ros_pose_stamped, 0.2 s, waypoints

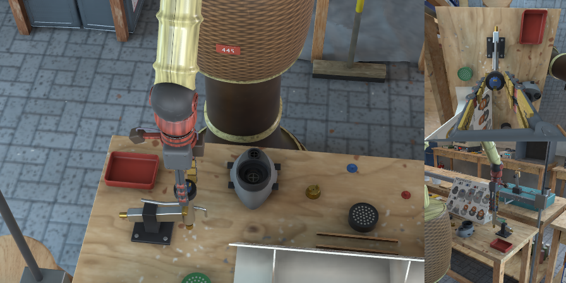R 631 -7 185, 0 0 -100, -99 -14 0, 44. Camera 1411 261 1405, -59 -15 -79, -21 98 -4
pose: {position: {x: 0.6313, y: -0.0074, z: 0.1850}, orientation: {x: -0.754, y: 0.657, z: 0.000, w: 0.002}}
gripper: {position: 0.0444}

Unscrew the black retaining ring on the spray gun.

pose: {position: {x: 0.6306, y: -0.0066, z: 0.1843}, orientation: {x: -0.963, y: 0.270, z: 0.001, w: 0.001}}
gripper: {position: 0.0356}
